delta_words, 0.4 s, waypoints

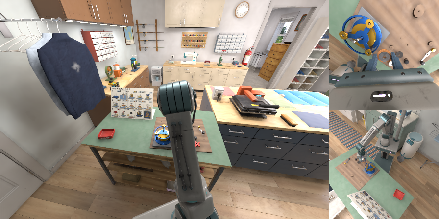R 82 542 586, -1 100 -1, 76 1 65, 39. Base. Camera 1540, 0 57 82, 100 0 0

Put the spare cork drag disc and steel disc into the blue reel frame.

R left 79 up 20 near 9 tipaway 0 close 3 B500500500
